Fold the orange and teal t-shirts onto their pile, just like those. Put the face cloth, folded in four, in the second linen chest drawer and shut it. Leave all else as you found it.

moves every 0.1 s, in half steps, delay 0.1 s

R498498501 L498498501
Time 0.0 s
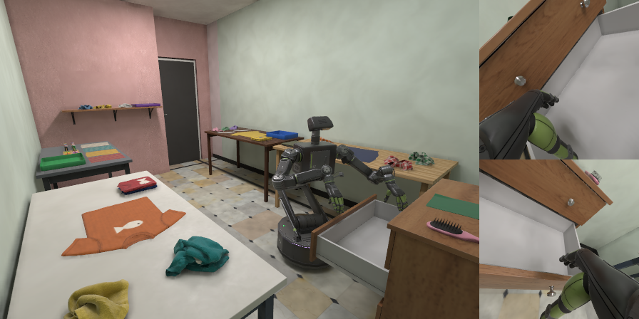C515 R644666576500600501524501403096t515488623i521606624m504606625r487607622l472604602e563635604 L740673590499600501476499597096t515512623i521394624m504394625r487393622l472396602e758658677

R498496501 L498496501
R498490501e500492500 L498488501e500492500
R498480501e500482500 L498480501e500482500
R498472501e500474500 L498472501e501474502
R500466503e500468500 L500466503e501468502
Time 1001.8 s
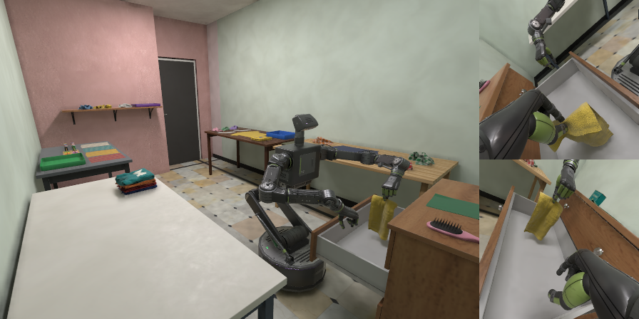C515 R639665521513599510599486509018t515524625i515570625m507543574r490540566l479539559e535619528 L710649563500600499579501561000t516465625i516448626m506455563r490457556l478458551e724610649

hold
hold
hold
hold
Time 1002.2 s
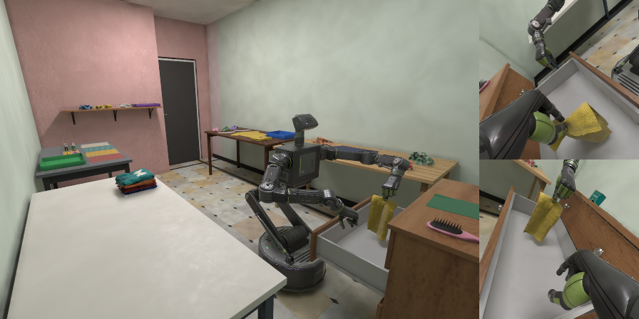C515 R639665521513599510599486509018t515524625i515570625m507543574r490540566l479539559e535619528 L710649563500600499579501561000t516465625i516448626m506455563r490457556l478458551e724610649

hold
hold
hold
hold
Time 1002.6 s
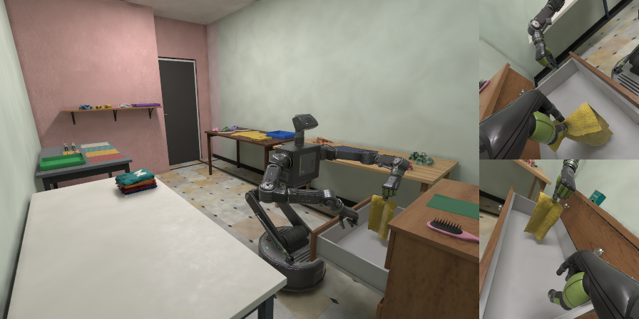C515 R639665521513599510599486509018t515524625i515570625m507543574r490540566l479539559e535619528 L710649563500600499579501561000t516465625i516448626m506455563r490457556l478458551e724610649

hold
hold
hold
hold
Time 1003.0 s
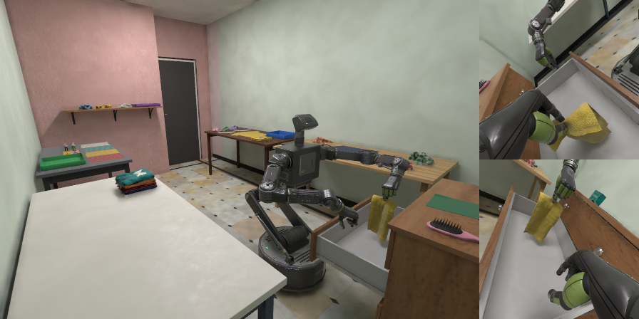C515 R639665521513599510599486509018t515524625i515570625m507543574r490540566l479539559e535619528 L710649563500600499579501561000t516465625i516448626m506455563r490457556l478458551e724610649

hold
hold
hold
hold
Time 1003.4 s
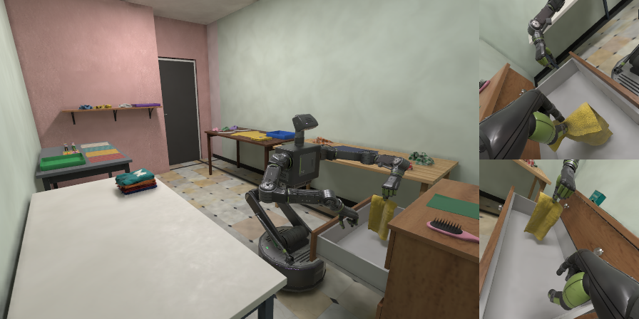C515 R639665521513599510599486509018t515524625i515570625m507543574r490540566l479539559e535619528 L710649563500600499579501561000t516465625i516448626m506455563r490457556l478458551e724610649

hold
hold
hold
hold
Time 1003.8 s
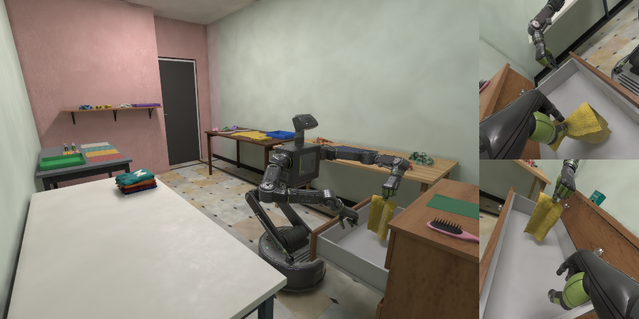C515 R639665521513599510599486509018t515524625i515570625m507543574r490540566l479539559e535619528 L710649563500600499579501561000t516465625i516448626m506455563r490457556l478458551e724610649

hold
hold
hold
hold
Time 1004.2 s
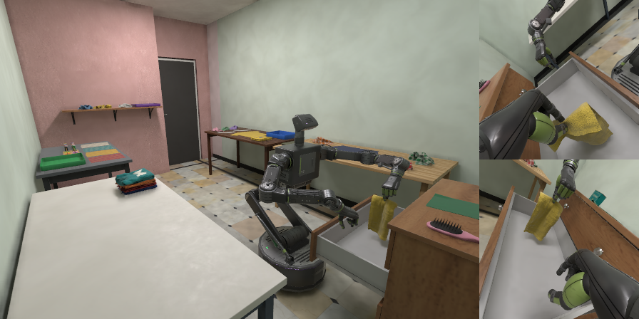C515 R639665521513599510599486509018t515524625i515570625m507543574r490540566l479539559e535619528 L710649563500600499579501561000t516465625i516448626m506455563r490457556l478458551e724610649

R494496499 L510500510502498499500
R490494497 L521504519
R489492495 L530510525502498496500
R488492494 L532514526505498494500
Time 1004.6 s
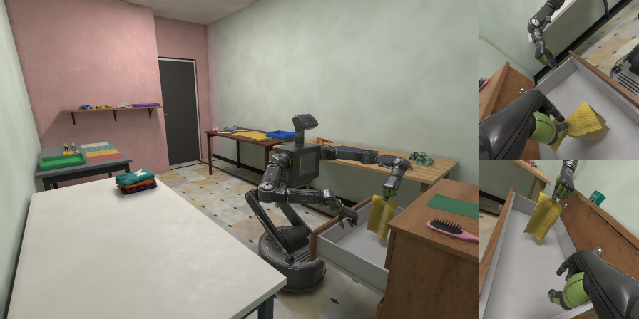C515 R638665520513599510599486509018t515524625i515570625m507543574r490540566l479539559e535619528 L713649565500600500579500562000t516465625i516448626m506455563r490457556l478458551e724611651

R487492492 L523516521509500491500
R487492492 L505520506509500489500e500494493
R487492492 L467528475509500486500e494494465
R486490491 L430542445509500486500e486500436
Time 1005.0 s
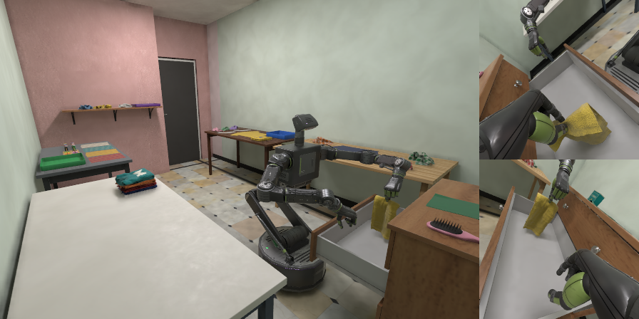C515 R636663519513599510599486509018t515524625i515570625m507543574r490540566l479539559e533619528 L718654569506600505578492562000t516465625i516448626m506455563r490457556l478458551e724610652

R485490489 L398562418511500485500
R484492492 L379582405511500485500
R484492492 L376596405509500489500
R485492493 L387604414504500492500
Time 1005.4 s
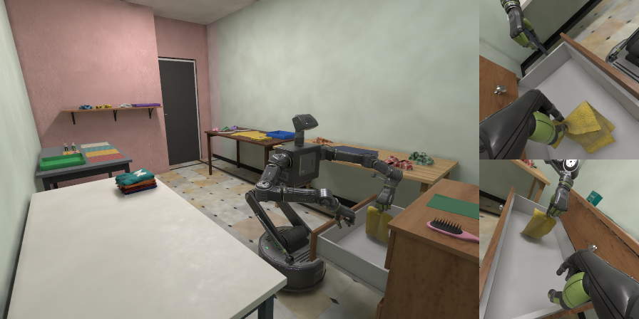C515 R633662517513599510599486509018t515524625i515570625m507543574r490540566l479539559e531618529 L702665556516598513577480561000t516466625i517448626m506455563r490457556l478458551e718613633

R488490494 L405598428e431540412
R491490494 L427580444499498498500e437534434
R492492496 L451556464
R493494498 L474536482
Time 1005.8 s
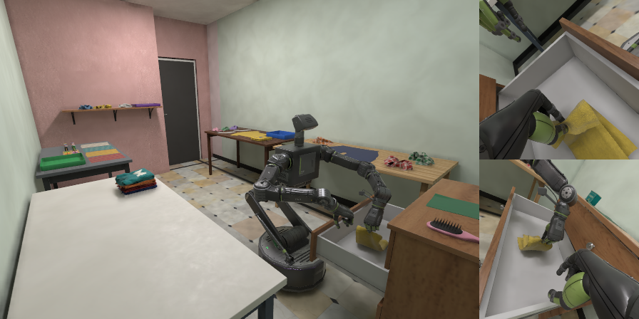C515 R630661514513599510599486509018t515524625i515570625m507543574r490540566l479539559e529617529 L678687538521596517576473560000t516466625i517449626m506455563r490457556l478458551e703622614

R494496499 L491518494
hold
L501498502
hold
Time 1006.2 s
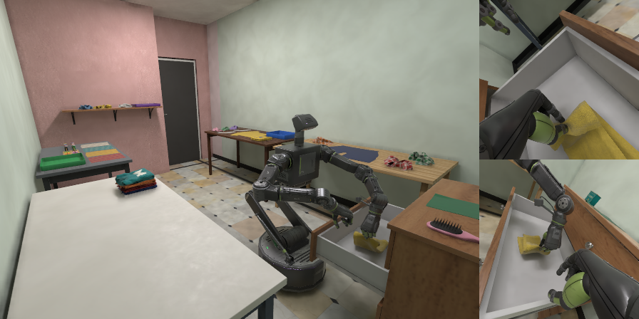C515 R629660514513599510599486509018t515524625i515570625m507543574r490540566l479539559e528617530 L674693535521596516575474560000t516466625i517449626m506455563r490457556l478458551e700625611

hold
hold
R502496503
hold
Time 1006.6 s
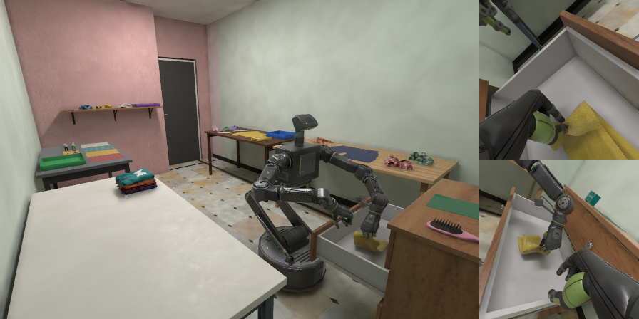C515 R629660514513599510599486509018t515524625i515570625m507543574r490540566l479539559e528617530 L674693535521597516575474560000t516466625i517449626m506455563r490457556l478458551e700625611

R502498503 L501496502
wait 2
L500498503
L500490503
L501478504498502501500
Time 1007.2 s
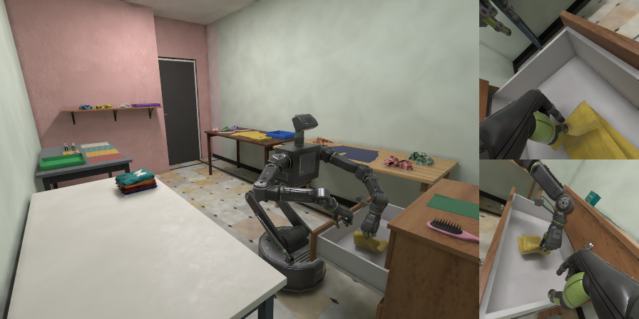C515 R629660514513599510599486509018t515524625i515570625m507543574r490540566l479539559e528617530 L674692535521597516575474560000t516466625i517449626m506455563r490457556l478458551e700625612

L504468505498502504500
L508464507498500504500
L508460507
L509460509497500502500
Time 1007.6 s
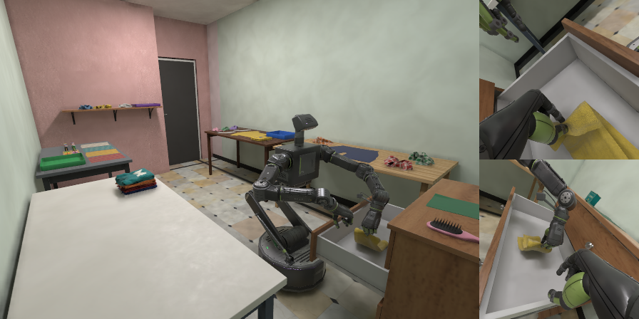C515 R629660514513599510599486509018t515524625i515570625m507543574r490540566l479539559e528617530 L675687536519597515576476560000t516466625i517449626m506455563r490457556l478458551e702623613

L511458512498500504500
L513458515498500504500
L516454515496500505500
L517454517496502505500e521478519
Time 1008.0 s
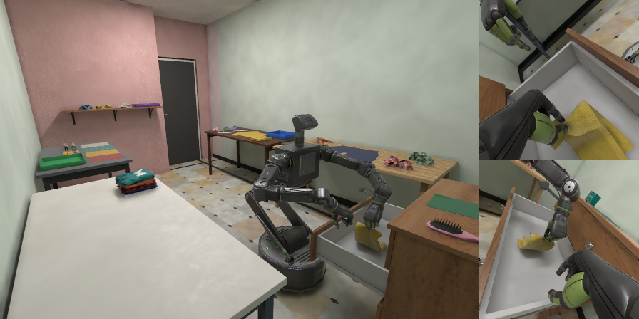C515 R629660514513599510599486509018t515524625i515570625m507543574r490540566l479539559e528617530 L677680537517598513577479560000t516466625i517449626m506455563r490457556l478458551e706619616

L520452517496502505500
L523450521498500504500
L524450522498500504500
L527448523498500504500
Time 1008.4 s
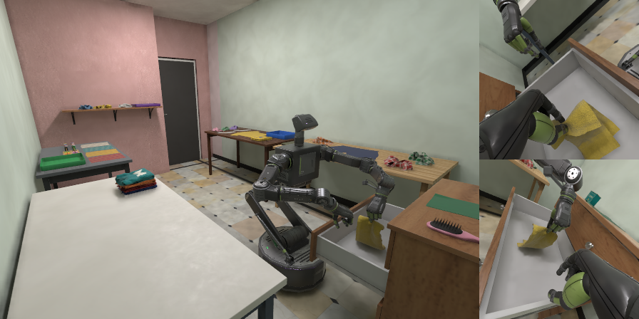C515 R629660514513599510599486509018t515524625i515570625m507543574r490540566l479539559e528617530 L681669541513599510578483560000t516466625i517448626m506455563r490457556l478458551e711615621

L530446525
L534442530
L539438536
L545434541e522468536
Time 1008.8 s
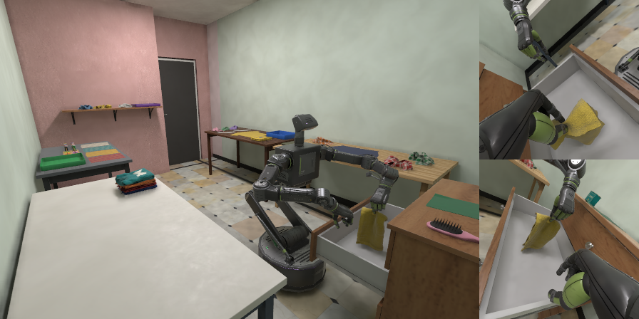C515 R629660514513599510599486509018t515524625i515570625m507543574r490540566l479539559e528617530 L688657546511599509578485561000t516465625i517448626m506455563r490457556l478458551e715611627

L551430547502500499500e521462539
Re497492500 L557430550
L563432556502500499500
L568434559
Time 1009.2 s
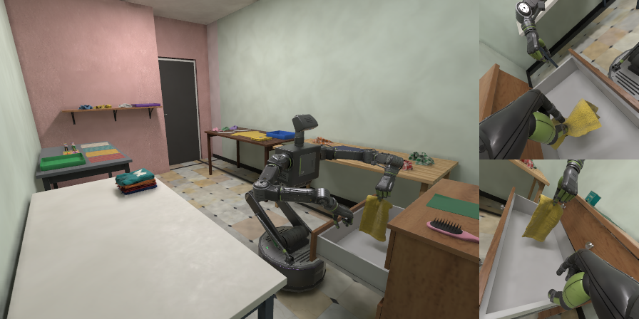C515 R629660514513599510599486509018t515524625i515570625m507543574r490540566l479539559e528617529 L699643555512599509578485561000t516465625i517448626m506455563r490457556l478458551e720604636

L569440561502500499500
L570446562
L572456561502500499500
L574466565e509482546
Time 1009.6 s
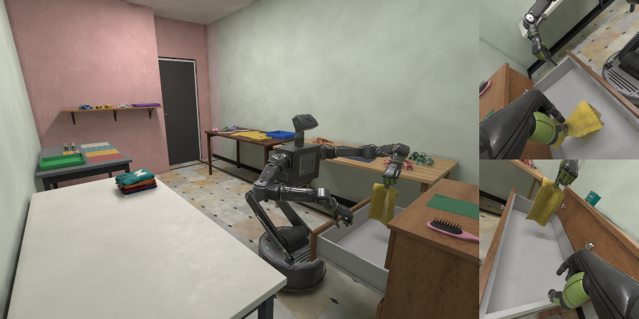C515 R629660514513599510599486509018t515524625i515570625m507543574r490540566l479539559e528616529 L714630568513599510578484560000t516466625i517448626m506455563r490457556l478458551e723599646

L574476565503500498500
L577484568504500495500
L582492571505500494500
L591492580505500494500
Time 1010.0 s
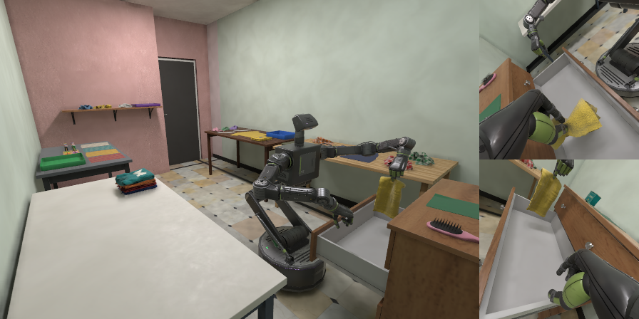C515 R629660514513599510599486509018t515524625i515570625m507543574r490540566l479539559e528616529 L730625582514598511578482560000t516466625i517448626m506455563r490457556l478458551e725597655

L596492584505500494500
L600494586505500494500
L595494582505500494500e498484514
L587494578505500494500e500478503
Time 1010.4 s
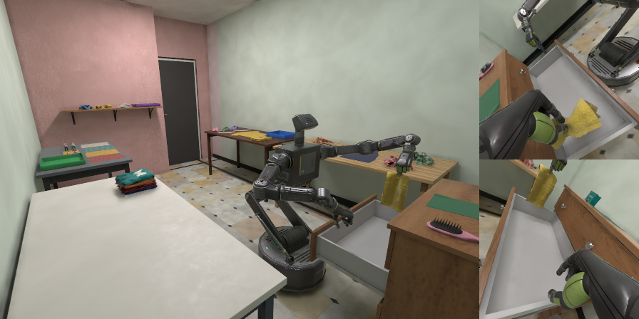C515 R629660514513599510599486509018t515524625i515570625m507543574r490540566l479539559e528616529 L752624600518597514577477560000t516466625i517449626m506455563r490457556l478458551e726596662

L577494568505500494500
L566496556505500494500
L551498542505500494500
L534498530505500494500
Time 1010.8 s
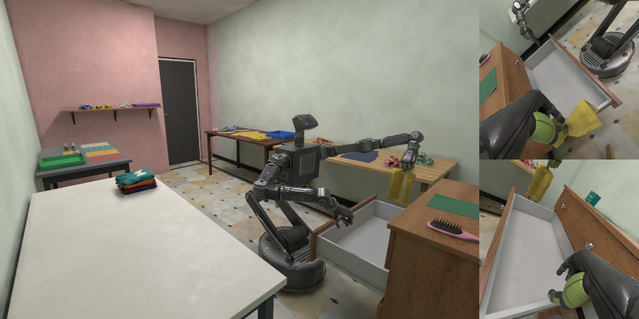C515 R629660514513599510599486509018t515524625i515570625m507543574r490540566l479539559e528616529 L769623615522596517576473559000t516466625i517449626m506455563r490457556l478458551e725592661

L521502519
L514510512502500496500
L510522510502500496500
L510530510502500496500
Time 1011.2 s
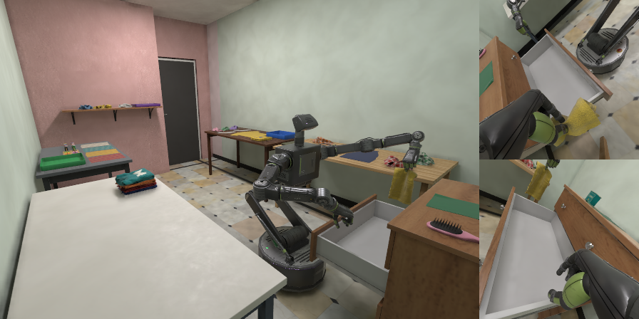C515 R629660514513599510599486509018t515524625i515570625m507543574r490540566l479539559e528616529 L775625620524595519575469558000t516466625i517449625m506455563r490457556l478458551e725591659

L509536509
L505540506500500497500
L504540505
L504540505502500499500
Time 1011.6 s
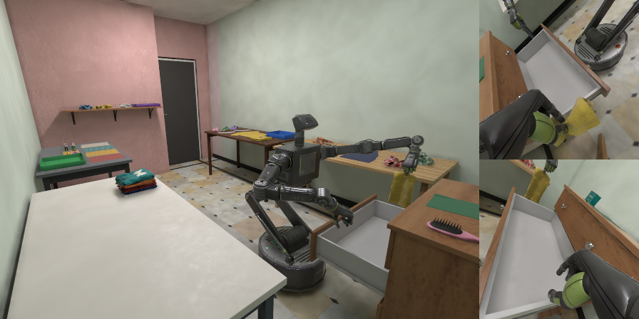C515 R629660514513599510599486509018t515524625i515570625m507543574r490540566l479539559e528616529 L777633621526594520575467558000t516466625i517449625m506455563r490457556l478458551e725595662

L501540502
L500540503500500497500
L498528501
L498512501
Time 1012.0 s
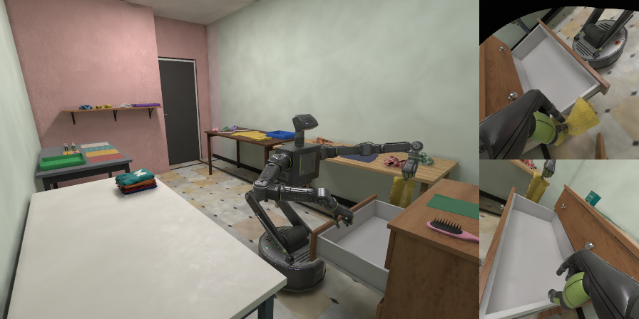C515 R629660514513599510599486509018t515524625i515570625m507543574r490540566l479539559e528616529 L778642622527594521574466558000t516466625i517449625m506455563r490457556l478458551e726600664

hold
hold
hold
hold
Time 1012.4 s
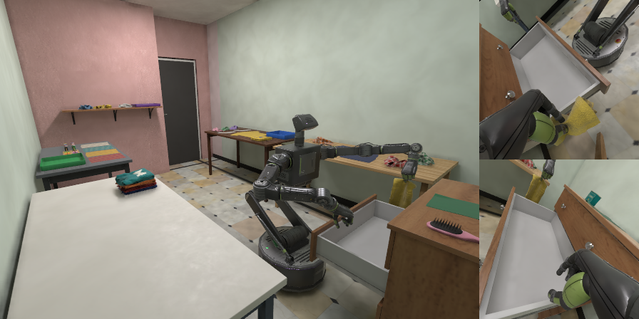C515 R629660514513599510599486509018t515524625i515570625m507543574r490540566l479539559e528616529 L778644622527594521574466558000t516466625i517449625m506455563r490457556l478458551e726601664

hold
L496496501
hold
hold
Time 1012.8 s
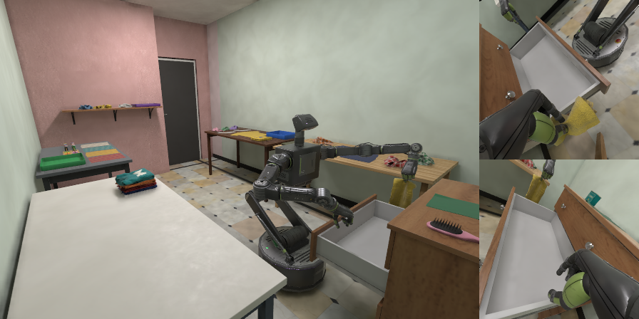C515 R629660514513599510599486509018t515524625i515570625m507543574r490540566l479539559e528616529 L778644622527594521574466558000t516466625i517449625m506455563r490457556l478458551e726601665

hold
hold
hold
hold
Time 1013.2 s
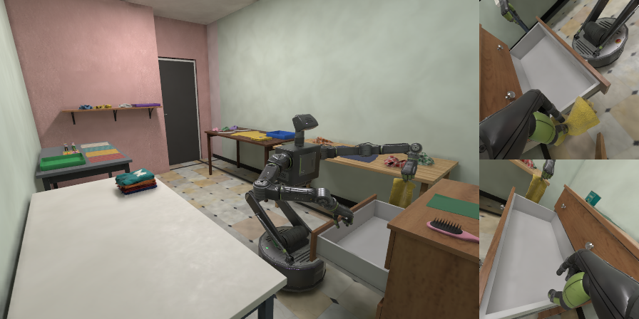C515 R629660514513599510599486509018t515524625i515570625m507543574r490540566l479539559e528616529 L778644622527594521574466558000t516466625i517449625m506455563r490457556l478458551e726601665

hold
hold
hold
hold
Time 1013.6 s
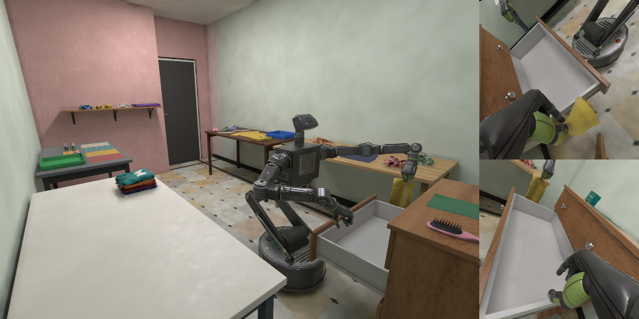C515 R629660514513599510599486509018t515524625i515570625m507543574r490540566l479539559e528616529 L778644622527594521574466558000t516466625i517449625m506455563r490457556l478458551e726601665

hold
hold
hold
hold
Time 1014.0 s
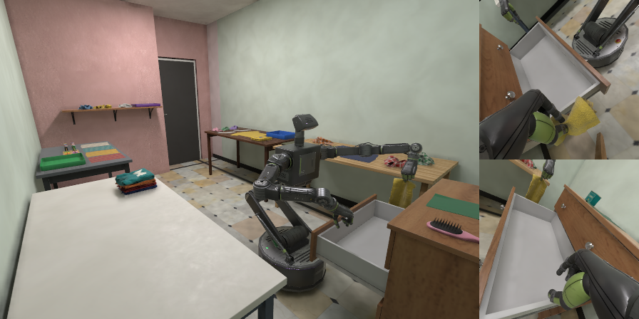C515 R629660514513599510599486509018t515524625i515570625m507543574r490540566l479539559e528616529 L778644622527594521574466558000t516466625i517449625m506455563r490457556l478458551e726601665

hold
L497500500
L490512493
L483526487e501508509
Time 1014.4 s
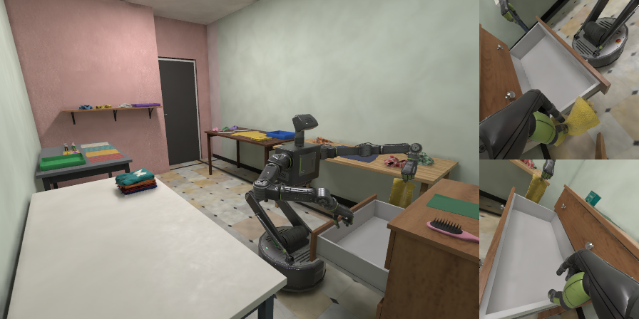C515 R629660514513599510599486509018t515524625i515570625m507543574r490540566l479539559e528616529 L778644622527594521574466558000t516466625i517449625m506455563r490457556l478458551e726601665

L480536483e501512512
L476540481500500500500e501516509
L472542476
L471542474
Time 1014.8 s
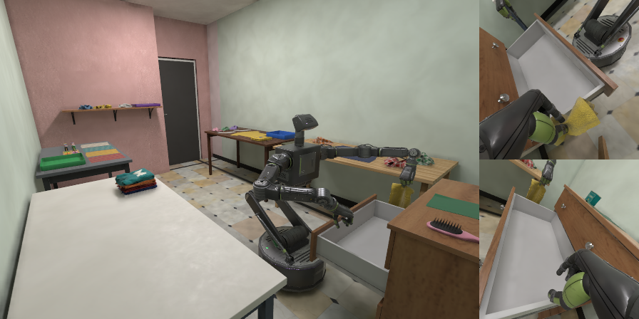C515 R629660514513599510599486509018t515524625i515570625m507543574r490540566l479539559e528616529 L773653618527594521574466558000t516466625i517449625m506455563r490457556l478458551e726604667

L466544470
L461546467502500499500
L454548461
L452548458500500497500
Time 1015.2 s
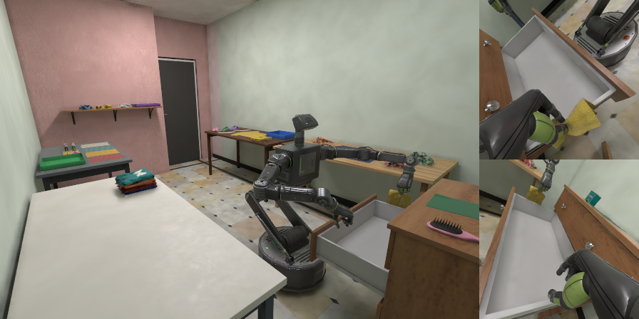C515 R629660514513599510599486509018t515524625i515570625m507543574r490540566l479539559e528616529 L766664611527594522574465557000t516466625i517449625m506455563r490457556l478458551e726608668

L448548456502500496500
L446548453502500496500
L443546450e497512482
L442544451
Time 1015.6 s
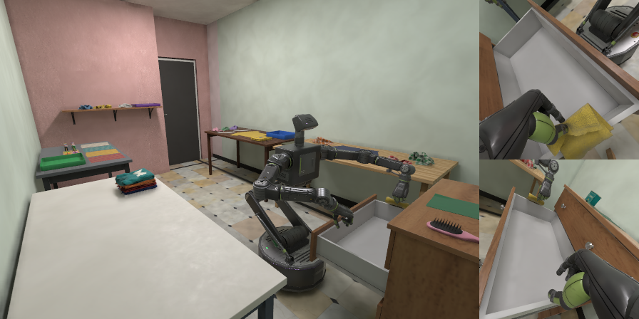C515 R629660514513599510599486509018t515524625i515570625m507543574r490540566l479539559e528616529 L755675601529593523573462557000t516466625i517449625m506455563r490457556l478458551e725613666

L441540449
L439540450
L438536449
L438532449
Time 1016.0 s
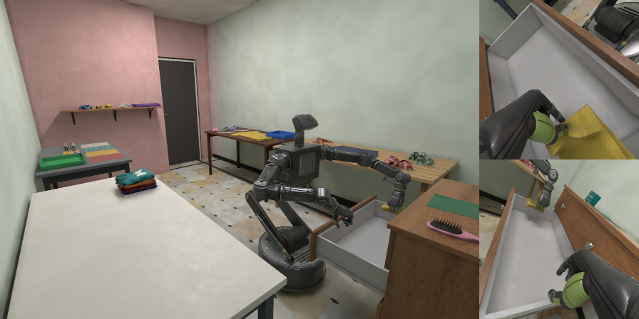C515 R629660514513599510599486509018t515524625i515570625m507543574r490540566l479539559e528616529 L742684590529593524573462557000t516466625i517449625m506455563r490457556l478458551e725617660

L439530450498500501500
L438530449497500502500
L439526450497500502500e489514461
L441520454497500502500
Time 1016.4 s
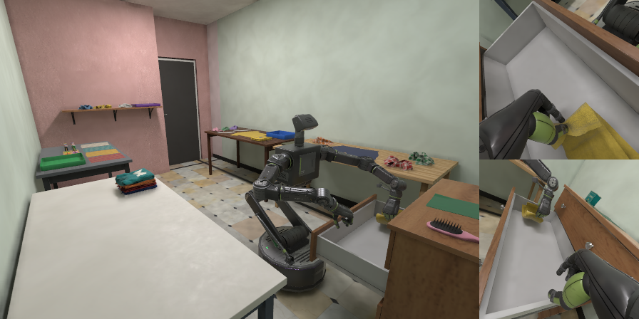C515 R629660514513599510599486509018t515524625i515570625m507543574r490540566l479539559e528616529 L728691579528593523574464557000t516466625i517449625m506455563r490457556l478458551e723621652

L448510456497500502500
L450504459497500502500
L454498461495500504500
L455498466496500505500
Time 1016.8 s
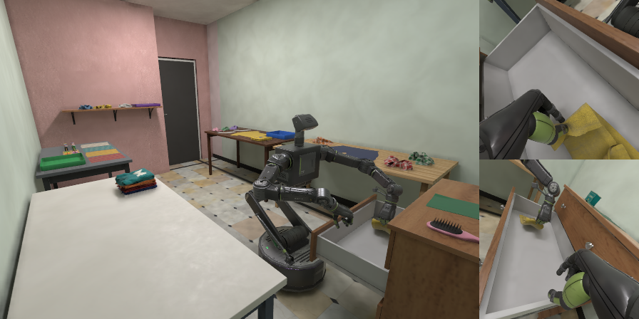C515 R629660514513599510599486509018t515524625i515570625m507543574r490540566l479539559e528616529 L717694569526594521574466558000t516466625i517449625m506455563r490457556l478458551e720624644

L459498468496500505500
L462498471496500505500
L466496473495500504500
L470496475495500504500e492498479
